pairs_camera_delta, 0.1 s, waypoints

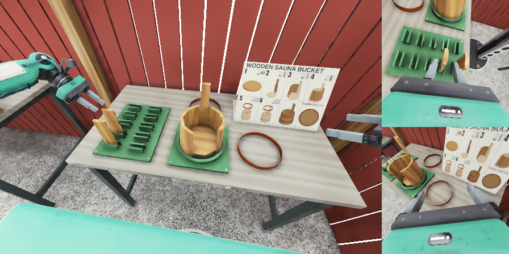R 449 -6 443, -44 -17 88, 85 -38 36, 110. L -382 -89 617, 68 59 43, -15 69 -71, 38. Base. Camera 1389, 0 -67 -74

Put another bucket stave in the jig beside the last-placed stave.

R: position x=+1 y=+0 z=+0 rotation rx=+0.0 ry=-0.4 rz=+0.3 | L: position x=+15 y=+13 z=+10 | base forward=+0 left=+0 turn_left=+0.0
